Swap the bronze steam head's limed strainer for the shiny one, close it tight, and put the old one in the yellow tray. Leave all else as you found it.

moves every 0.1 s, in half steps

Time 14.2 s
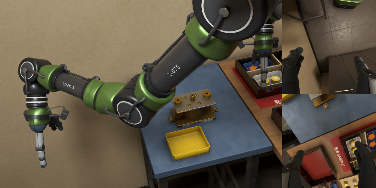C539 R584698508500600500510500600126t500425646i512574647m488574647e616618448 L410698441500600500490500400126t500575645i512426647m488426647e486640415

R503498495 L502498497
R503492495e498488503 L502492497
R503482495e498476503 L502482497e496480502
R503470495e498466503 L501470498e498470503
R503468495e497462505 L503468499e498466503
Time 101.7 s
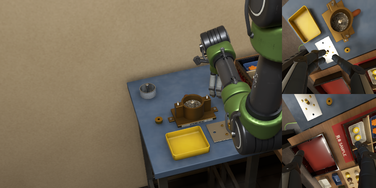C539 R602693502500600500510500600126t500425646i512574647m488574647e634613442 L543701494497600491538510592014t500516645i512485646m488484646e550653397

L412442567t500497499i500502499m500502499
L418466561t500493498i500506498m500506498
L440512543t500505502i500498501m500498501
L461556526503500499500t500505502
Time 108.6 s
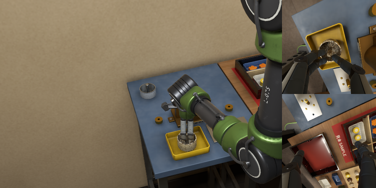C539 R602693502500600500510500600126t500425646i512574647m488574647e634613442 L517726468499600492521508597014t500516646i512483648m488488646e553655379

Li500501499
hold
hold
R502502497502500501500 L503482499
R502508497505500503500 L501464503
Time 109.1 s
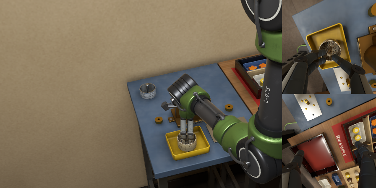C539 R602693502500600500510500600126t500425646i512574647m488574647e634613442 L517725469499600492521508597015t500517646i512484647m488486646e553655379

R502512497510500503500 L493448519502498501500
R503514495515500506500 L483440541502496501500t500501500i500499500m500498501
R502510497518500508500 L470434571500492500500
R503508495522500510500 L461434591500490500500m500498500
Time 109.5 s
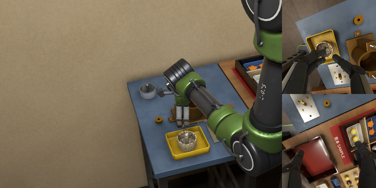C539 R602696502496600509510492599126t500425646i512574647m488574647e636621436 L514715477499600492518508598016t500517646i512483647m488484647e550655384

R504502493525500512500 L454434605500488500500m500499500
R505498491528500512500 L452434609500488500500
R504486493531500514500 L452434609500486500500
R504470493531500514500 L453434607500486500500
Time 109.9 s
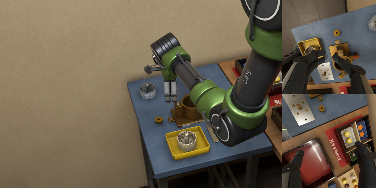C539 R602695502488596526511475596126t500425646i512574647m488574647e641633425 L505704496500600492510508599017t500517646i512483647m488484647e541651403

R505450491533500515500 L453436607502486501500
R504434493531500514500 L453436607502486501500
R504424493531500514500 L452436609502486501500
R503420495530500513500 L452436609500486500500
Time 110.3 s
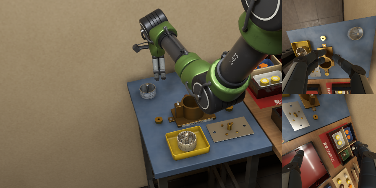C539 R602683501481588544514458590126t500425646i512574647m488574647e645641414 L496693516500600492501508600017t500517646i512483647m488484647e533643422

R503418495527500513500 L454438610502486501500
R502420497525500512500 L453438607502488501500
R502428497522500510500 L456440602502488501500
R503438495518500508500 L460444592502490501500
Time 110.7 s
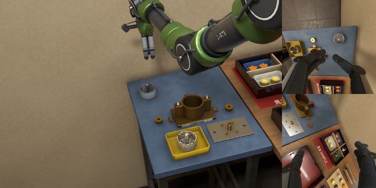C539 R602670501475579556517447583126t500425646i512574647m488574647e648645408 L488683535501600492494508599017t500517646i512483647m488484647e525627441

R503452495515500506500 L470456571
R502466497510500503500 L479468548502496501500
R502482497506500501500 L490480524
hold
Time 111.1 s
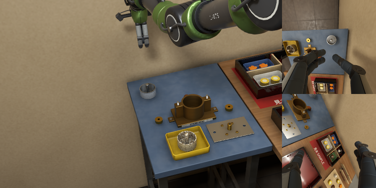C539 R602664501473575560518442580126t500425646i512574647m488574647e648646407 L484678544501600492491508599017t500517646i512483647m488484647e520612452

hold
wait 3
R504498498
R505498496 L505498496
hold
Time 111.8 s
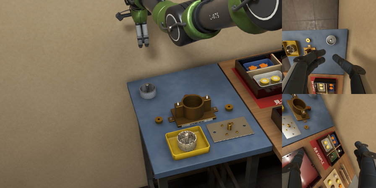C539 R602664501473575561518442580126t500425646i512574647m488574647e648646406 L484678544501600492491508599017t500517646i512483647m488484647e520612452

hold
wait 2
R502504497e500504504 L502502497e499498506
R502516497e500516504 L502514497e499508506
R502530497e500530504 L502528497e499524506
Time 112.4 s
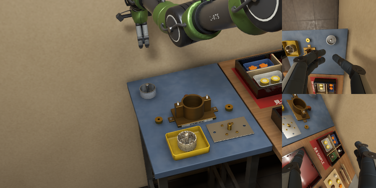C539 R602665501473575561518442580126t500425646i512574647m488574647e648647406 L484679544501600492491508599017t500517646i512483647m488484647e520613452

R501544498e500542504 L503542495e499536506
R501556498e501548503 L502554497e499540506
R501560498e502550501 L502560497e499540506
R502556497e502550501 L502556497e499540506
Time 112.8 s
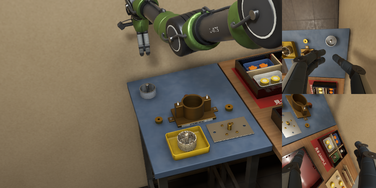C539 R602675501473575561518442580126t500425646i512574647m488574647e648655406 L484688544501600492491508599017t500517646i512483647m488484647e520620452

R504552498e501548503 L502548497e499542506
R504546498e500548504 L503544495e500544504
R502546497e500548504 L503544495e500542504
R502544497e499546506 L503542495e500542504
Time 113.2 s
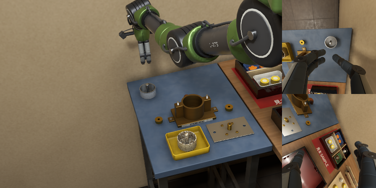C539 R602684501473575561518442580126t500425646i512574647m488574647e649664406 L484698544501600492491508599017t500517646i512483647m488484647e520629452

R501546498e500546504 L502544497e499540506
R501548498e500548504 L502546497e499540506
R501548498e500548504 L502546497e499542506
R502546497e500548504 L502544497e500542504
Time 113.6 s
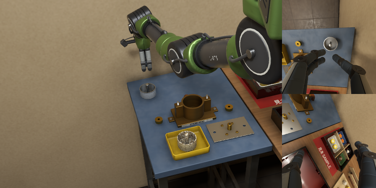C539 R602693501473575561518442580126t500425646i512574647m488574647e649673406 L484706544501600492491508599017t500517646i512483647m488484647e520638452

R502546497e500548504 L502544497e500542504
R502546497e500548504 L502546497e500542504
R502548497e500548504 L502546497e500544504
R503544499e499548506 L502542497e500544504
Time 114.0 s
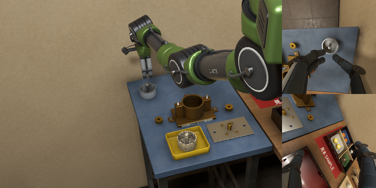C539 R602701501473575561518442580126t500425646i512574647m488574647e649681406 L484715544501600492491508599017t500517646i512483647m488484647e520647452

R503536499e498546508 L503534495e501546503
R503522499e498532508 L503520495e501532503
R502508497 Le500514504
hold
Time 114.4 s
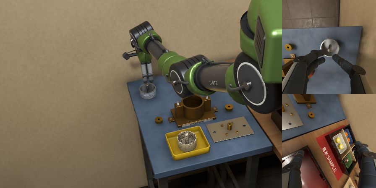C539 R602706501473575561518442580126t500425646i512574647m488574647e648688406 L484720544501600492491508599017t500517646i512483647m488484647e520654452

hold
hold
hold
hold
L503510499
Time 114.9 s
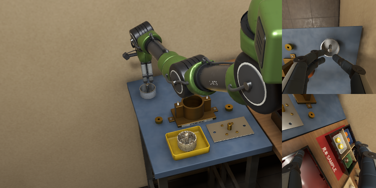C539 R602706501473575561518442580126t500425646i512574647m488574647e648688406 L484720544501600492491508599017t500517646i512483647m488484647e520654452

L504522498499500502500
L504530498
L502530497
L502524497
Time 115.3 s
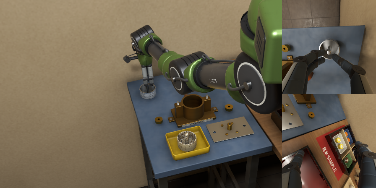C539 R602706501473575561518442580126t500425646i512574647m488574647e648688406 L484724544500600492491508599017t500517646i512483647m488484647e520651453

L503518495
L502508497
hold
hold
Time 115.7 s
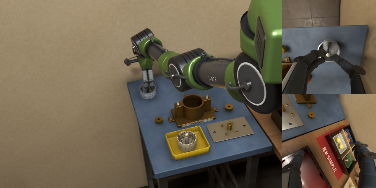C539 R602706501473575561518442580126t500425646i512574647m488574647e648688406 L484727544500600492491508599017t500517646i512483647m488484647e519650454

L503498495t500495500i500504500m500504500
Li500505500m500505500
Lt500494500i500505500m500505500
Lt500494500i500505500m500505500
